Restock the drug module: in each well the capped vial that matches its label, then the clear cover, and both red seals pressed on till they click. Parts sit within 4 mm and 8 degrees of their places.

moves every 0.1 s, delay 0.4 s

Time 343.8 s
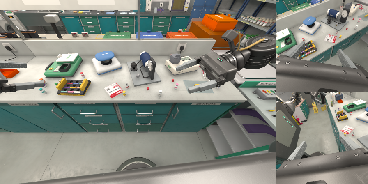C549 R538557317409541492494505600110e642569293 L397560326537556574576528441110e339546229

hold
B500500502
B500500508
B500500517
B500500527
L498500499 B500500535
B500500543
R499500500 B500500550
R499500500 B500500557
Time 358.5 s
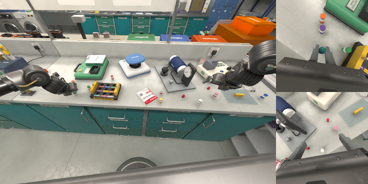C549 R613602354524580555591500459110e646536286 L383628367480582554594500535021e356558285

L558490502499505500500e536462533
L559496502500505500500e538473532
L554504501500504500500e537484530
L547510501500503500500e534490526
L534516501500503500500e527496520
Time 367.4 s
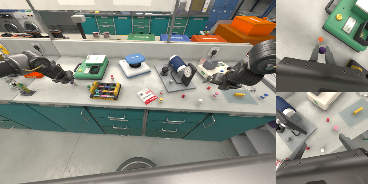C549 R613601354524580555591500459110e646536286 L373622385479582553593500536021e365544295

L559494494500505500500e522489518
L563499493500505500500
L562500493500505500500
L558504494499505500500
L552508495499504500500
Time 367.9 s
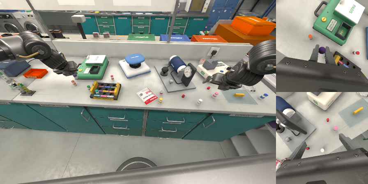C549 R613602354524580555591500459110e646536286 L392604384482582555595500532021e368533297

L539516496500503500500
L527522497500502500500
L515528498
L508530498
L503532499
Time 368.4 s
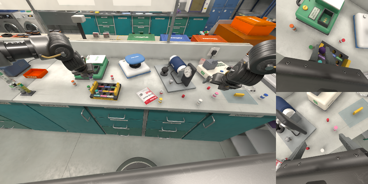C549 R613602354524580555591500459110e646536286 L418605381486582555597500525021e381531307

L501530499e501517503
L500525500e501513502
L500518500
L500510500
L500506499
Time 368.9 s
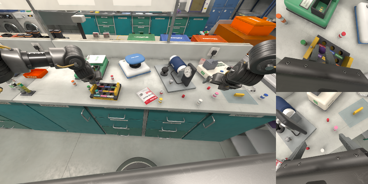C549 R613602354524580555591500459110e646536286 L425619380486582555597500523021e386538311

hold
hold
hold
L500500500
L500502500
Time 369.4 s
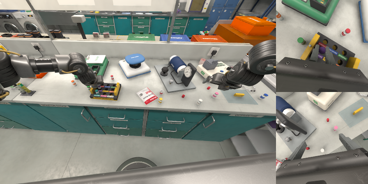C549 R613602354524580555591500459110e646536286 L425625380486582556597500523021e386543312

L500504500
L499506500
L499506500
L499506500
L500506500
L500507500
L500507499
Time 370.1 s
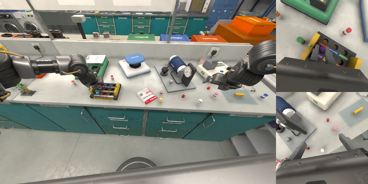C549 R613602354524580555591500459110e646536286 L425627380487582556597500523021e386544312

L500506499
L500506500
L500506500
L500505500500501500510
L500503500500501500505
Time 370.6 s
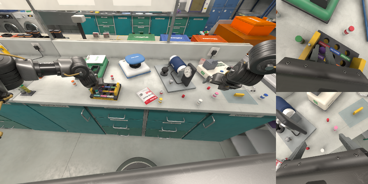C549 R613602354524580555591500459110e646536286 L425630380486582556597500523021e386546312

hold
hold
hold
hold
L500490499
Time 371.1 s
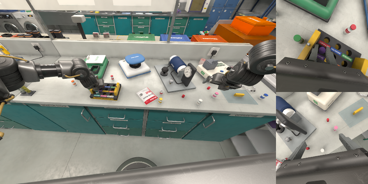C549 R613602354524580555591500459110e646536286 L425633380487582556597500523026e386548312

L500479500
L499464501
L498457502500499500516
L495461503
L491472506
L482486513500499500500e496489496
L473495520500498500500e494497496
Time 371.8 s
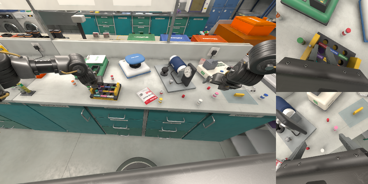C549 R613602354524580555591500459110e646536286 L424624380487582556597500523026e386544312

L461500524500497500500e491502495
L453500526500496500500
L446500524500496500500
L443500520500495500500
L441500515501495500500
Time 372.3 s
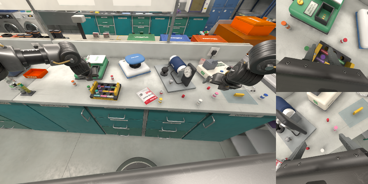C549 R613602354524580555591500459110e646536286 L418614385486582556597500524042e384536310

L440499511501495500500
L442499505501496500500
L445500501500497500500
L455501498500497500500
L467504497
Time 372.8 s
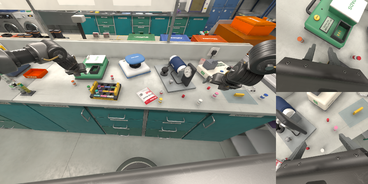C549 R613602354524580555591500459110e646536286 L391614396482582554595500532042e378539306

L480512498
L488520498500499501500e498508498
L494521499
L498516500
L500510500
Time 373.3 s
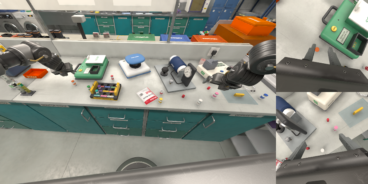C549 R613602354524580555591500459110e646536286 L371615396480582553593500536042e371541301

L501505499
hold
hold
L500500500
hold
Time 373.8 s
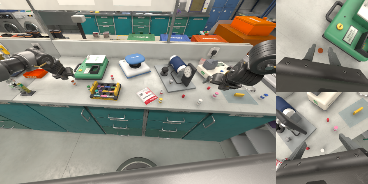C549 R613602354524580555591500459110e646536286 L367623396478582553593500537042e371545301

hold
L499508500500500500492
L499516500
L499522500
L499522501
L499520501
L500517500
L500510499
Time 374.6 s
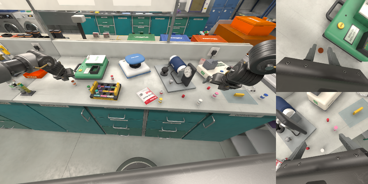C549 R613602355524580555591500459110e646536287 L367626396478582553593500537034e371547302

hold
hold
L500499500500500500481
hold
hold
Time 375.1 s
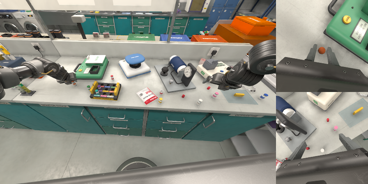C549 R613602354524580555591500459110e646536286 L367634396478582553593500537034e372552303

L500500500
hold
hold
L500500500500500500493
L500500500500500500504
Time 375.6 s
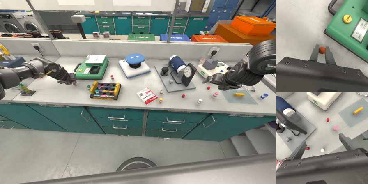C549 R613602354524580555591500459110e646536286 L367634396478582553593500537021e372553303

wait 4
L500490500
L500478500
L500460500
L502450499
L507446500500502500500
L513452501500503500500
L521468502500505500500
L530484502500507500500e506485503
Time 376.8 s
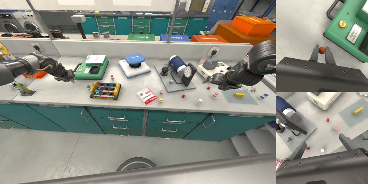C549 R613602354524580555591500459110e646536286 L367628396478582553593500537021e371548302

L543496502500511500500
L555499501500514500500
L562500498500516499500
L565500496500516499500
L565500492500516499500
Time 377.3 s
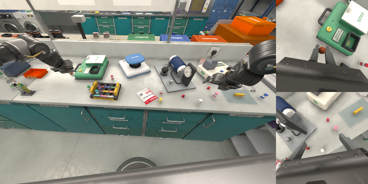C549 R613602354524580555591500459110e646536287 L374609396482582555595500532021e371538301

L565500489499517500500
L563500486500517500500
L562500484500516500500e512496508
L561500480500516500500e512494507
L561499477500516500500e513495508
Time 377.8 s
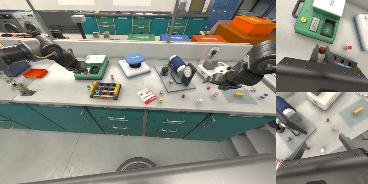C549 R613602354524580555591500459110e646536286 L405608395497582558600500505021e376536304

L557500475499516500500e512496507
L552500476499515499500e512496507
L540503480500511499500e510498506
L529508484500508499500e507503505
L517518489500505500500e504512505
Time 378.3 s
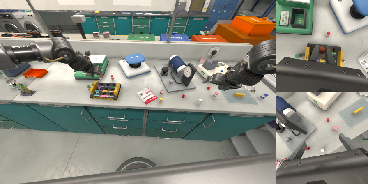C549 R613601354524580555591500459110e646536286 L434608386512582556598501479021e381534307

L509526494500503500500e504518506
L505531497
L502531499
L501525499
L500518500
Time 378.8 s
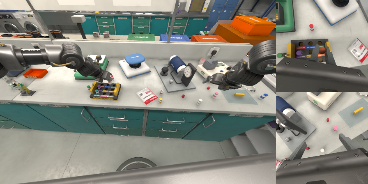C549 R613602354524580555591500459110e646536287 L450613378520582554593500464021e385534310

L500510500
hold
L499502500
hold
hold
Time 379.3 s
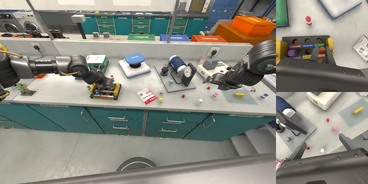C549 R613602354524580555591500459110e646536286 L451625378521582553593500464021e386543312

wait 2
L500502500
L500504500
L500506500
L500507500
L500507499
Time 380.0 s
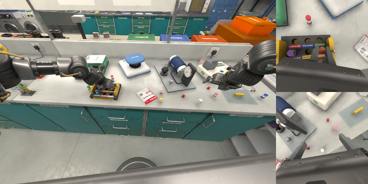C549 R613602354524580555591500459110e646536286 L451626378521582554593500464021e386544312

L500507499
L500506500
L500506500
L500506500
L500507500
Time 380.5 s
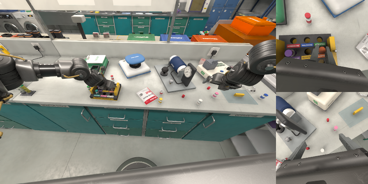C549 R613602354524580555591500459110e646536286 L451629378521582554593500464021e386546312

L500507500500501500510
L500504500500501500505
L500501500500500500500
hold
hold
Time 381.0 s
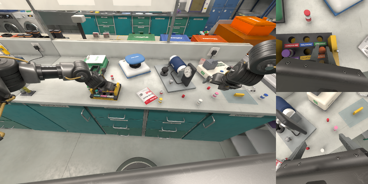C549 R613602354524580555591500459110e646536286 L451631378521582554593500464021e386548313

hold
L499490500
L499479500
L496464500500501500500
L491459499500503500516e490469491
L479462501500507500500e479475484
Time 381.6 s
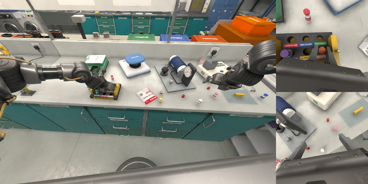C549 R613602354524580555591500459110e646536286 L451633378521582553593500464026e387549313

L466473502500511500500e471483478
L453486503500514500500
L444494504500517500500
L441499503500518500500
L441500503500518500500
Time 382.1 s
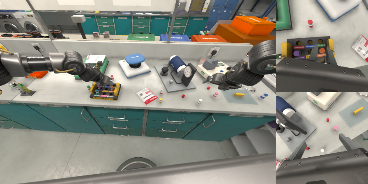C549 R613602354524580555591500459110e646536286 L447618378523582553592500460031e382539309

L447503503500516500500
L454506503500515500500
L464513502500511500500
L474518501500508500500
L486519500500504500500
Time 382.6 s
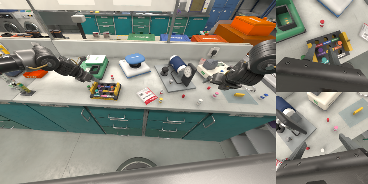C549 R613601354524580555591500459110e646536286 L423614379536582545578500438042e367539297

L493516500500502500500
L498511500
L499506500
hold
hold
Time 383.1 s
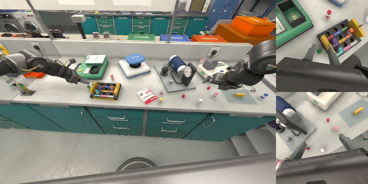C549 R613601354524580555591500459110e646536286 L407619380543582538567500425042e364543294

hold
L500508500500500500492
L500516501
L500522501
L500522501
L500520500
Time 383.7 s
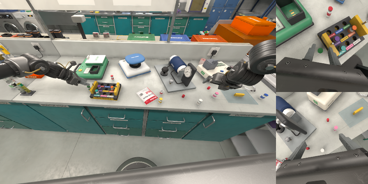C549 R613601354524580555591500459110e646536286 L406623380543582538566500425042e364544295

L500517500
L500510500
hold
hold
L500500499500500500481
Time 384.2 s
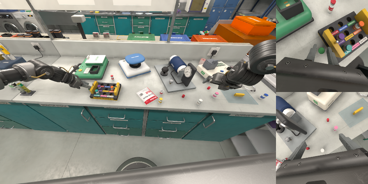C549 R613601354524580555591500459110e646536286 L406631380543582538566500425034e365549296

hold
hold
hold
hold
L499500500500500500493
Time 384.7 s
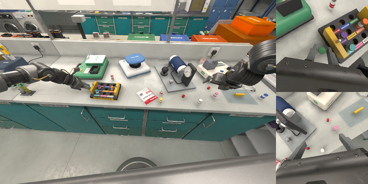C549 R613601354524580555591500459110e646536286 L406634380543582538566500425028e366551296

L499500500500500500504
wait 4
L500490500
L500479500e499484498
L501461501
L501451500
